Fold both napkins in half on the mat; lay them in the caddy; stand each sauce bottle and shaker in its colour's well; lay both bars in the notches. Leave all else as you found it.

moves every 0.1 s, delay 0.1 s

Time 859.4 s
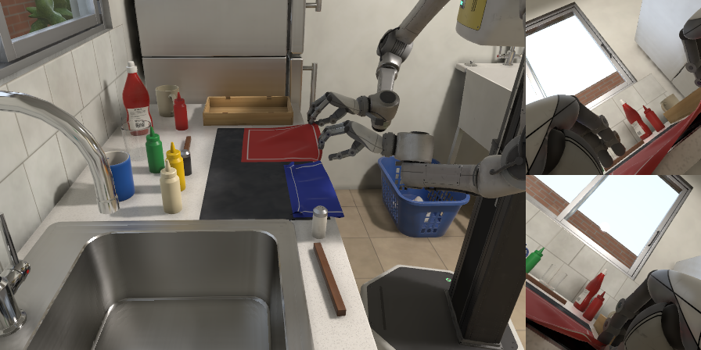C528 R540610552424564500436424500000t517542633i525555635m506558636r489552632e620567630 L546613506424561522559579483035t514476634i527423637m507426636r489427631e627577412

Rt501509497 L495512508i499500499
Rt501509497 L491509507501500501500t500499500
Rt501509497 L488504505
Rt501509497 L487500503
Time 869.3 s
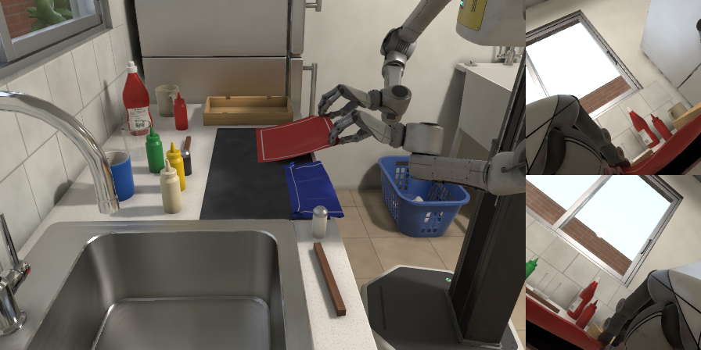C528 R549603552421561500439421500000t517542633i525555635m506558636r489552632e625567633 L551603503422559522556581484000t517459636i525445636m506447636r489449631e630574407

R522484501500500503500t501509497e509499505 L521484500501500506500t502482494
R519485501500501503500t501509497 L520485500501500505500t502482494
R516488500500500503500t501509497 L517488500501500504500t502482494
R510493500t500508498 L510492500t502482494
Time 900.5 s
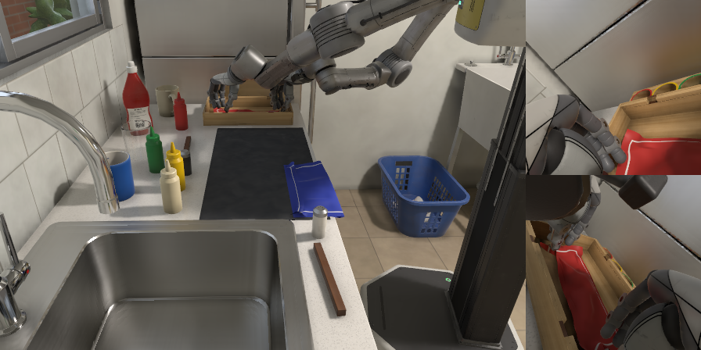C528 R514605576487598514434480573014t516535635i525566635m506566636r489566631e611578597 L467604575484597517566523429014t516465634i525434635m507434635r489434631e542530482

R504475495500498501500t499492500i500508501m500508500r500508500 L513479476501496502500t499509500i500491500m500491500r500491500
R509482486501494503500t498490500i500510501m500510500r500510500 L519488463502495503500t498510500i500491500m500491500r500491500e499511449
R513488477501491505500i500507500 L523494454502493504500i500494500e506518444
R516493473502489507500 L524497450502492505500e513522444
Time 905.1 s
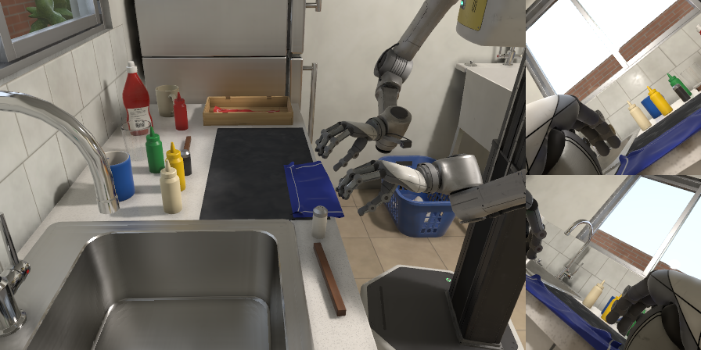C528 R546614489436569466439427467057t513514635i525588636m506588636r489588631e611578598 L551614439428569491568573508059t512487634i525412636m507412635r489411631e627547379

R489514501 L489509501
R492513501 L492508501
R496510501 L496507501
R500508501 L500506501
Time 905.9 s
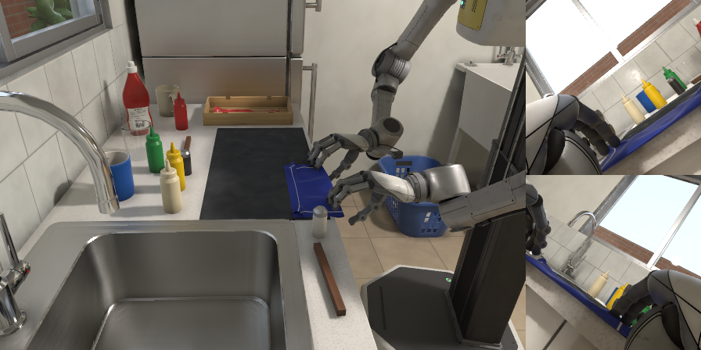C528 R542622489436569466439428468062t512513635i525591636m506591636r489589631e609578595 L546620439428569492569572509060t512487634i525411636m507411635r489411631e625551382

R505500501
R505500501i500497500m501496499
Rm501495499
hold
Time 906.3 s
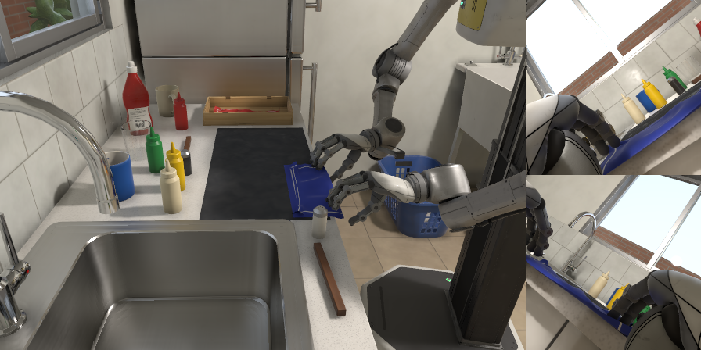C528 R544622489436569466439428467062t512513635i525589636m507591635r489589631e610578595 L546620439428569492569572509060t512487634i525411636m507411635r489411631e625551382

Rm500495499
hold
R501499501t500501500i500498500m500498500r500498500 L501500501t500497500i500502500m500502500r500502500
R500496500i500499500m500499500r500496500 L499501501t500496500m500501500
R498494498500500501500t500505499i500497500m500499500r500495500 L497502500499500501500t501491500i500504500m500502500r500505500
R494494495499500502500t500500499i500499500m500499500r500499500 L494501499499500502500t500498500i500502500m500503500r500502500e493502502
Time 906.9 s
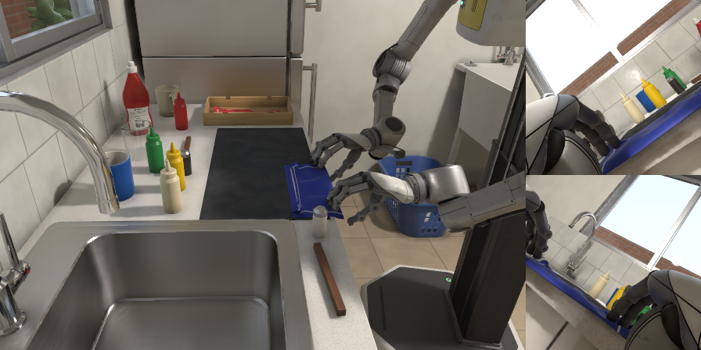C528 R543622489436569466439428467059t512513634i525588636m507589635r489587631e610578595 L546620439428569492568572509055t513484634i525413636m507412635r489413631e625551383

R492496494498500503500t500502500i500496500m500496500r500497500 L490499499500500503500t500499500m500501500r500504500e491502502
R491497493498500503500t501504500i500495500m500495500r500496500 L488498499500500503500t500495500i500504500m500503500r500504500e492502502
R491498493499500503500i500495500m500494500r500495500 L490498499499500503500t500498500i500503500r500502500
R494497494499500502500t501504500i500495500m500495500r500495500 L493497499t501496500i500505500m500505500r500504500
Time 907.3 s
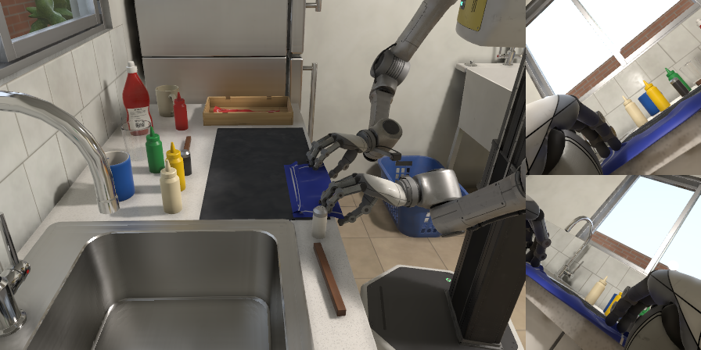C528 R539620486434566465442425469050t513518634i525583636m507585635r489582631e607578592 L541620438425566491565575508047t514479634i525417636m507415635r489418631e622552383

R497497497499500501500t501504500i500495500m500495500r500495500 L496496500500500502500t501496500i500505500m500505500r500505500
R500497500i500495500m500495500r500496500 L499496500i500505500m500505500
R502497501500500501500t501504500i500495500m500495500r500496500 L502497501t501496500i500505500m500505500r500505500
R503497502t501504500i500495500m500495500r500496500 L503497501t501497500i500505500m500505500r500504500
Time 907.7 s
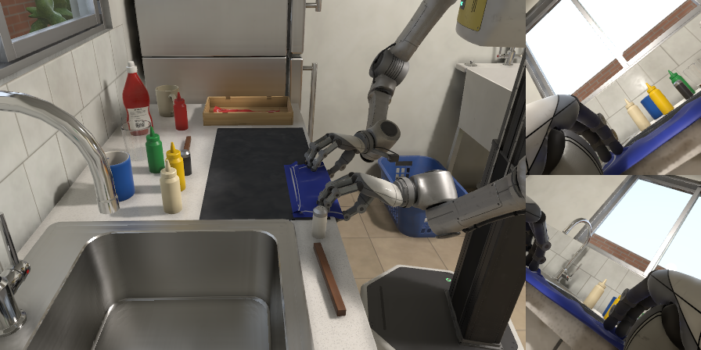C528 R538619484433565464443424470039t514522634i525576636m507578635r489576631e606577590 L539619438424564491564577508037t514475634i525423636m507422635r489423631e621552384

R503497502t501505500i500495500m500495500r500496500 L503496501t501496500i500506500m500505500r500504500
R503497502i500496500m500495500r500496500 L503496501t501496500i500505500m500505500r500504500
R503496501t501505500i500496500m500495500r500496500 L503497501t501496500i500505500m500505500r500504500
R503496501i500496500m500495500r500496500 L503497501t501496500i500504500m500505500r500504500
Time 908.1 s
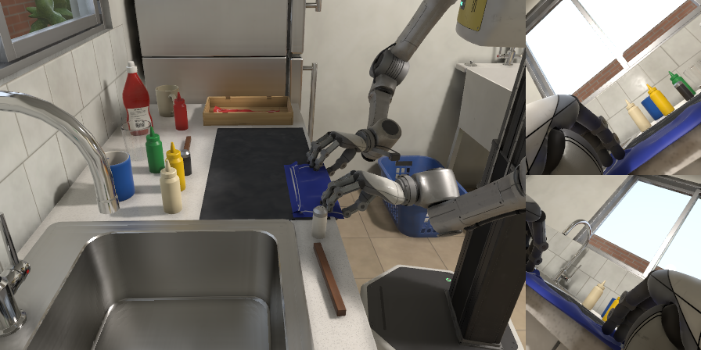C528 R538618485432564464443423470028t515527634i525570636m507572635r489571631e606577591 L540618438424564491564577508025t515470634i525430636m507428635r489428631e621552383

R503497502t501505500i500495500m500495500r500495500 L503497501t501496500i500504500m500505500r500504500
R503497502i500496500m500495500r500496500 L503497501t501496500i500504500m500505500r500504500
R503496502t501505500i500495500m500495500r500495500 L504496501t501496500i500505500m500505500r500504500
R503496502i500496500m500496500r500496500 L504495501t501496500i500504500m500505500r500504500
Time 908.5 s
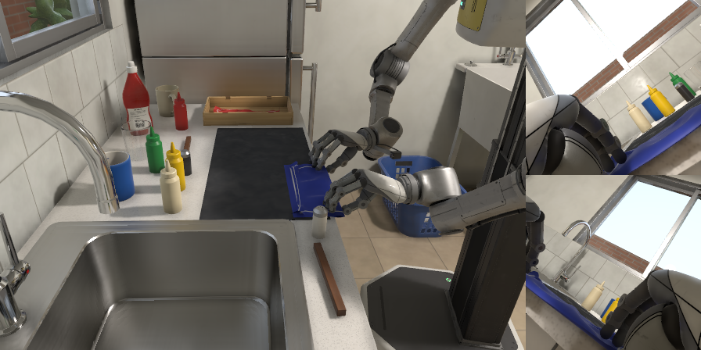C528 R539617485432564464443423470017t516532634i525565636m507565635r489566631e607578592 L541617438424564491564577508014t516465634i525435636m507435635r489434631e622551383

R504495502t501504500 L504495501t501496500r500504500
Rt501504500 Lt500498499i500503499m500501499r500505500
L502498501t500494498i499505498m500502499r500507500
Ri500497499m500499500r500497500 Lt500499500i499500500m500500501r500499500
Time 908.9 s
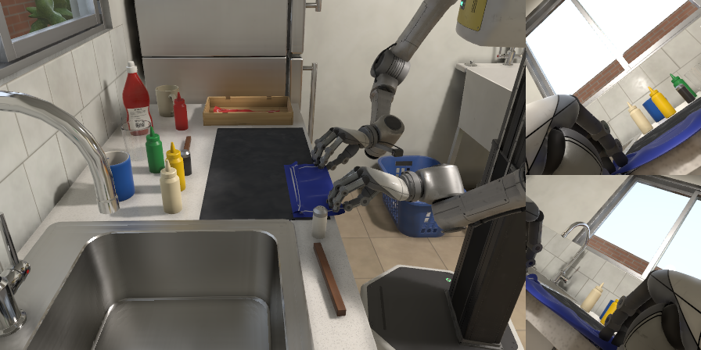C528 R540616486432564464443423470008t516538634i525561636m507562635r489562631e607578593 L542616438424564491564577508006t517461634i525440635m507439635r489439631e622550382

Rt500505498i499494498m500497499r500494500 Lt500499500i500501500m500501500r500501500
Rt500501500i500497500m500497500r500497500 Lt500496499i500502499m500501499r500503500
Rt500502501i500497501m500496501r500496500 Lt500491497i500506498m500503498
Ri501497501m500496501r500495500 Lt500492498
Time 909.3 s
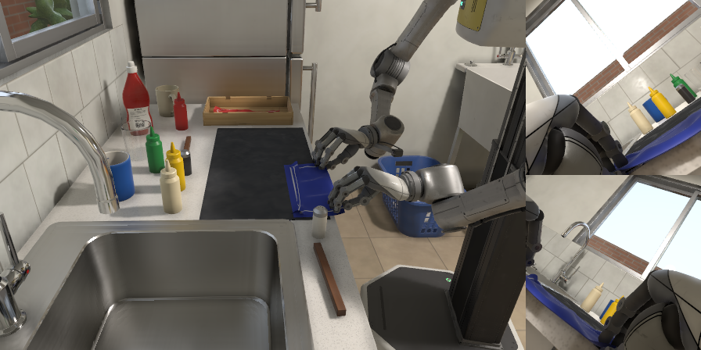C528 R540616486432564464443423470002t517540633i525557635m507559635r489558632e607578593 L542616438424564491564577508000t517457633i524442634m507440634r489443631e622550382

Rt500503501i500495500m500495500r500494500 Lt500494498i499504499
Rt501505500i500495499m500494500 Lt500494498r500501500
Rt501506500 Lt500494498
Ri499498499m499497499 Lt500494498
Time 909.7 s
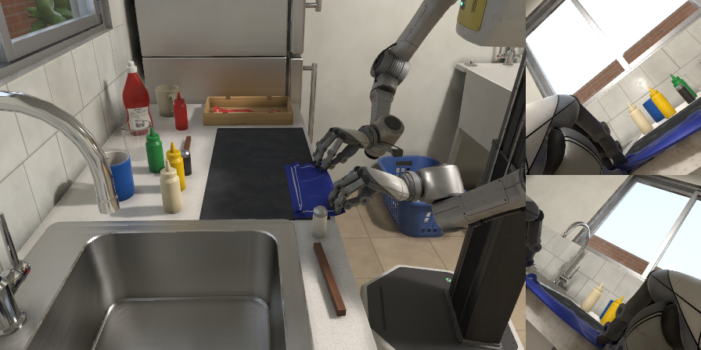C528 R540616486432564464444423470000t517540636i525554636m507555637r489552632e607578593 L542616438424564491564577508000t517457633i524442635m507441634r489445631e622550382

Rt501510497i499495498m499495497 Lt500494498
Rt502514495i498492497m499494497 Lt500494498
Rt502517494i497490496m500493497 Lt500494498
Rt502517495 Lt500494498m499502500
Rt502517495 Lt500494498
Rt502517495 Lt500493498
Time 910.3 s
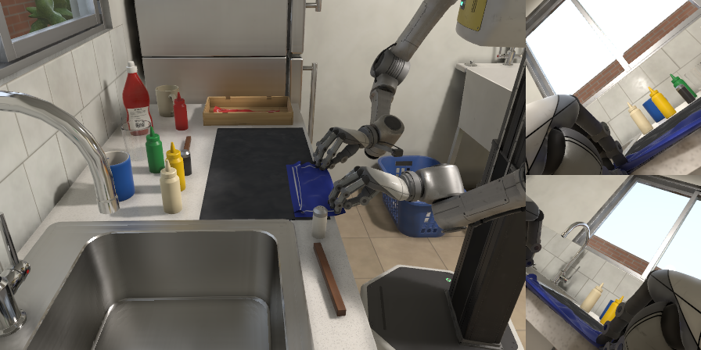C528 R540616486432564464444423470000t517542636i525554636m507554637r489551632e607578593 L542616438424564491564577508000t517457633i524442635m507441634r489445631e622550382

R501495501501500498500t502516494e497497501 L501495500500500498500t500493498
R499488501502500496500t502516494 L499488500500500495500t500493498i499505499r500501500
R498484501503500495500t502516494 L498484500501500494500t500493497m500502499
R498484501503500494500t502516495 L498484500501500494500t500493497m500503499
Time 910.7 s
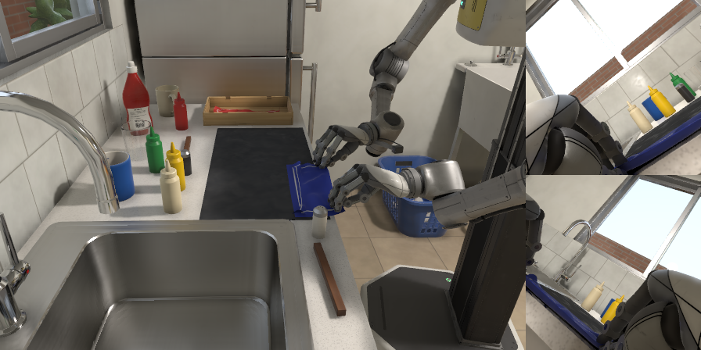C528 R540614486434567465441426468000t517542636i525554636m507554637r489551632e607577594 L541614438426567491566574508000t517457633i524442635m506441635r489445631e622548381

R499488501502500495500t502516495 L499488500500500495500t500492498i499506498r500501500
R501494501t502516495 L500494501t500492498
Rt502516495 L501497501t500492498
Rt502516495 Lt500491497m500503499
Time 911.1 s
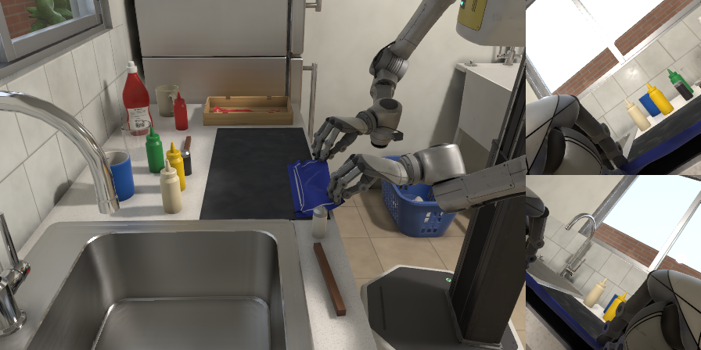C528 R539609486439572467436431466000t517542636i525554636m507554637r489551632e607577595 L541610438431572492572569509000t517457633i524442635m506442635r489446631e622544378

Rt502516495 L501499500t500491497r500501500
Rt502516495 Lt500491497
Rt502516495 Lt501491497
Rt502516495 Lt501491497
Rt502516494 Lt501491497
Rt502516494 Lt501491497
Rt502516495 Lt501491497
Rt502516495 Lt501491497
Rt502517495 Lt501491497
Rt502516495 Lt501491497
Rt502516495 Lt501491497
Rt502516494 Lt501491497
Rt502516494 Lt501491497
Rt502516494 Lt501491497
Rt502516495 Lt501491497
Rt502517495 Lt501491497
Rt502517495 Lt501491497
Rt502516495 Lt501491497
Rt502516494 Lt501491497
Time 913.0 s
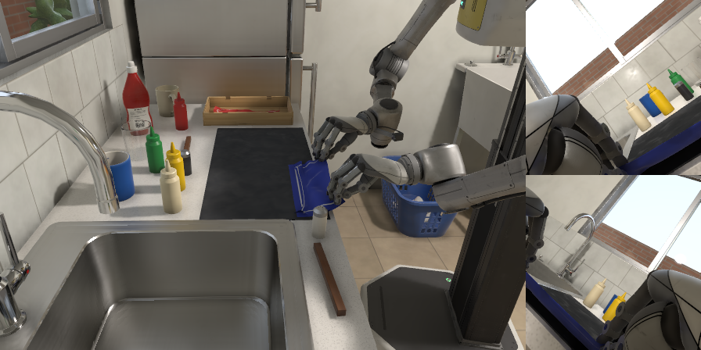C528 R539609486439572467436431466000t517542635i525554636m507554637r489551632e607577595 L541609438431572492571570509000t517457633i524442635m506442635r489447631e622544378

Rt502516494 Lt501491497
Rt502516494 Lt501491497
Rt502516495 Lt501491497
Rt502516495 Lt501491497
Rt502517495 Lt501491497
Rt502516495 Lt501491497
Rt502516495 Lt501491497
Rt502516494 Lt501491497
Rt502516494 Lt501491497
Rt502516494 Lt501491497
Rt502516495 Lt501491497
Rt502517495 Lt501491497
Rt502517495 Lt501491497
Rt502516495 Lt501491497
Rt502516494 Lt501491497
R499496501t502516494 L500496501t501491497
R494488501501500498500t502516494 L495488501500500497500t501491497
R489480500502501495500t502516495 L489480500501500494500t501491497e488482491
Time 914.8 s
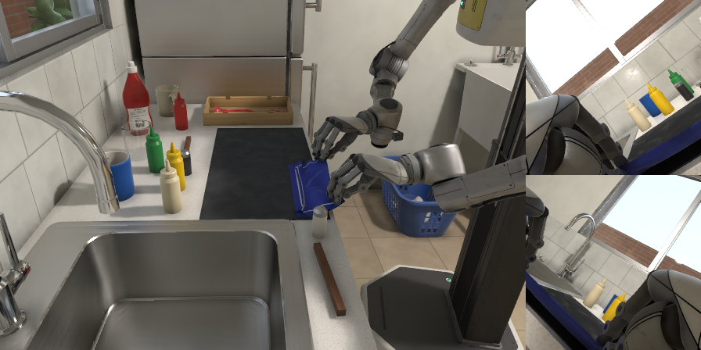C528 R539609486439572467437431466000t517542635i525554636m507554637r489551632e607577595 L541609438431572492571570509000t517457633i524442635m506442635r489447631e622543378

R486474500503501494500t502516495 L484474501501501493500t501491497
R484470500503502495500t502516495e480489497 L480470501501501493500t501491497
R482467501503503495500t502516495e477487495 L476467501501502493500t501491497
R482466502503504496500t502516495e478487493 L474466501500503493500t501491497i499507498
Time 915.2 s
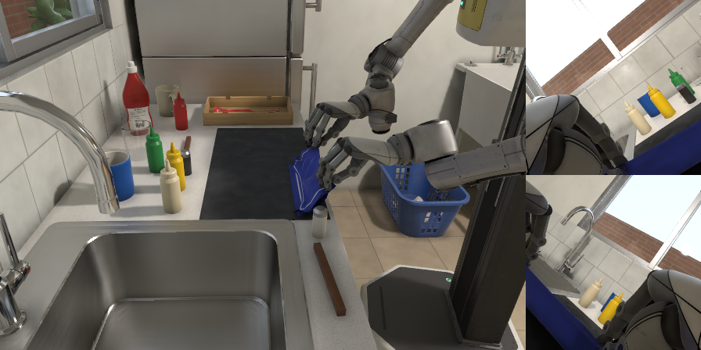C528 R533599486444578471431437465000t517542635i525554636m507554637r489551632e601573594 L534599438439579494578562509000t517457633i524442635m506442635r489447631e616534374

R482465504502506497500t502516495e480488492 L472465505500504494500t501491497
R483466508501508497500t502516495e483490492 L469466510500505495500t501491497
R486470516501510498500t502516495e489493495 L467470518500507496500t501491497m500503499
R490475522501512499500t502516494e495497497 L467474527500509497500t501490497
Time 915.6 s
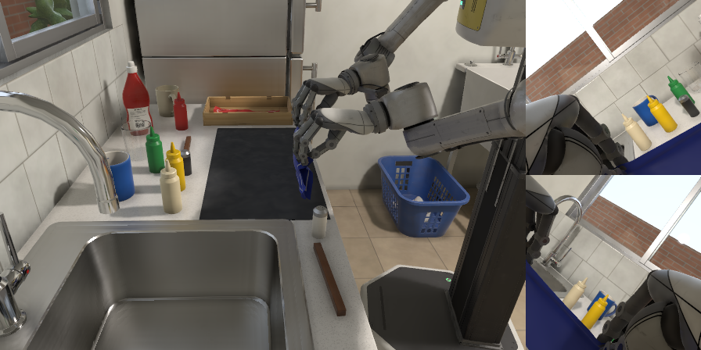C528 R524585488447582478424443469000t517542636i525554636m507554637r489551632e592568592 L521585440446584497584554505000t517457634i524443636m506442635r489447631e606522371

R493480528501514500500t502516494e500500498 L468479534500510498500t501490497
R495485531500515500500t502516494e503503499 L469484538500511499500t501490497i499507497m500503499
R497488533500516500500t502516495e505504500 L471487542500511500500t501490497r500501500
R498490533501515501500t502516495e506504500 L473489544500511500500t501490496
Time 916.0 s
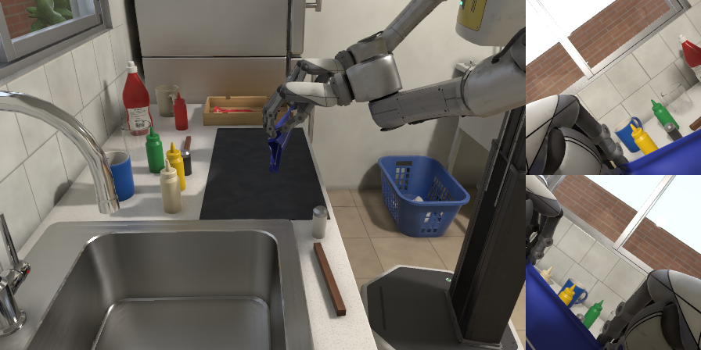C528 R520576499445583489418444484000t517542635i525554636m507554637r489551632e592568592 L506576454450587505586550492000t517457634i524443636m506442635r489447631e594521375

R499492533501515501500t502516495e506504501 L476491546500510500500t501490496m500504498
R500494534500515501500t502516495e506504503 L478493548501510501500t501490496
R500495535500514501500t502516495 L480494549501510501500t501490497
R500496536501513501500t502516495 L481495549500509500500t501490497
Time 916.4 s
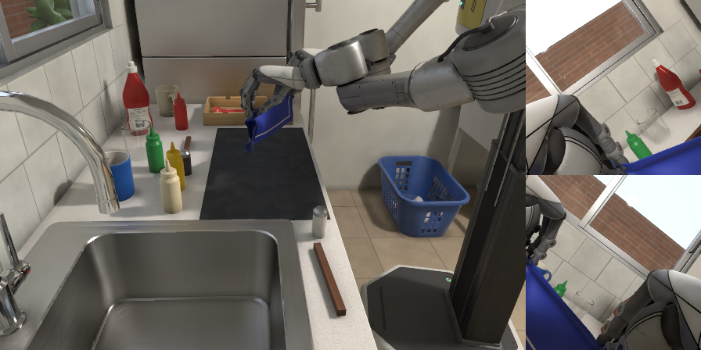C528 R519573514444583501417444503000t517542635i525554636m507554637r489551632e595570593 L494573474452587513584550479000t517457634i525443635m506443635r489448631e580526384

R501497535501513501500t502516495 L483496550500509500500t501490497e468508531
R500496535501513501500t502516495 L484497551500509501500t501490497e469507533
R500497535501512501500t502516495 L485497551500508501500t501490497e471507535
R500498535500511501500t502516495 L486498552500508500500t501490497e473507536
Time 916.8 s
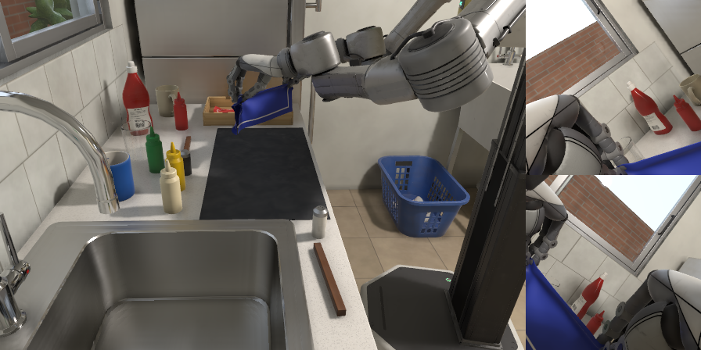C528 R518571530444582513420443518000t517542635i525555636m507554637r489551632e598572596 L485571495454587519580550467000t517457634i525443635m506443635r489448631e566530398

R501498535500511501500t502516495 L487498552500508500500t501490497e474506538
R500498535501512501500t502516495 L489498553500508501500t501490497e476505539
R500499535501511501500t502516494 L489499553500508501500t501490496e477503540
R500499535501511501500t502516494 L490500553501508500500t501490496e479503542
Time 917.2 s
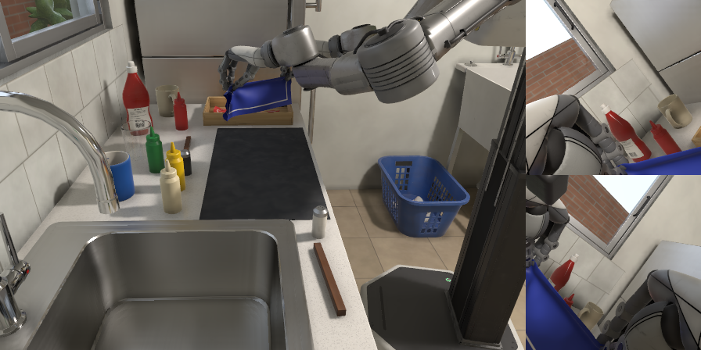C528 R517571546446581522425442531000t517542636i525555636m507554637r489551632e601572601 L479571518456587524576550458000t517456634i525442636m506442635r489448631e554532413

R500500535501511501500t502516495 L491500553501508500500t501490496e481503543
R499500535501511501500t502516495 L491499553500507501500t501490497e483502545
R499500534501511501500t502516495 L491499552500507501500t501490497e485501546
R499500534501510501500t502516495e508502503 L492500552500507500500t501490497e488500548
